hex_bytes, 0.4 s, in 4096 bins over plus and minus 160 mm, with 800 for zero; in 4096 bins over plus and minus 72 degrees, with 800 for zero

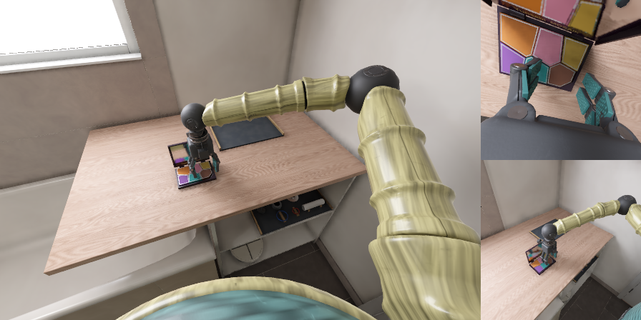R -139 556 531, 1 100 0, 93 -1 36, 75. Camera 601, 0 69 72, 100 0 0

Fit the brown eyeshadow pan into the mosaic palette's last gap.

80271347A800800800554
